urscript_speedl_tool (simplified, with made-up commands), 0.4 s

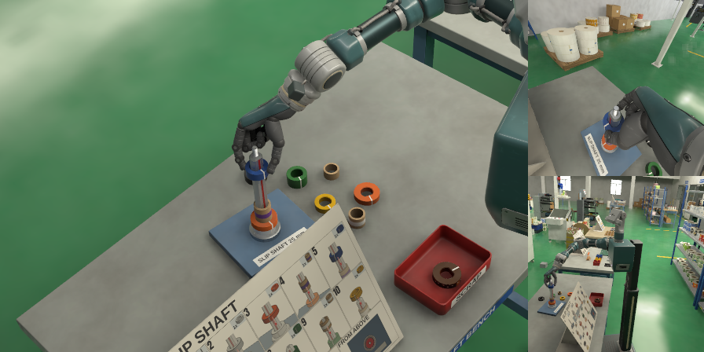R -112 1188 1136, -12 87 -48, -97 0 25, 24, tips 15 20 124, 15 72 125, 7 45 62, -10 42 56, -22 42 51. Base. Camera 1396, -6 73 68, 100 8 0

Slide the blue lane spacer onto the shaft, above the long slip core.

speedl(in_tool([-0.088, 0.000, 0.156, 0.00, 0.00, 0.00]), a=5)
rq_move(232)
set_thumb([-0.003, -0.021, 0.006])
set_index([-0.002, 0.022, 0.006])
set_middle([0.000, 0.000, 0.000])
set_ring([0.000, 0.003, -0.001])
set_little([0.000, 0.000, 0.000])
set_base([0.000, 0.000, 0.000])
